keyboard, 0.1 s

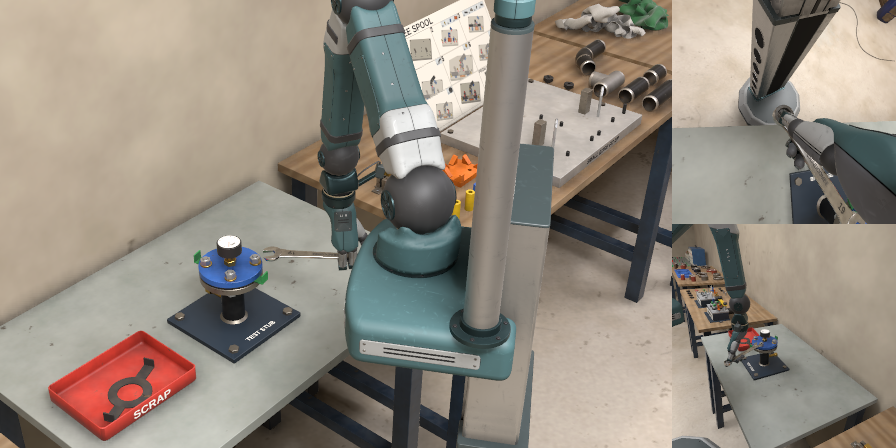R 22 1163 1675, -5 80 59, 7 60 -80, 0, tips 65 95 80, 23 62 92, 5 58 93. Base. Camera 1333, 0 55 83, 100 0 0

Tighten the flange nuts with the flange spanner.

-
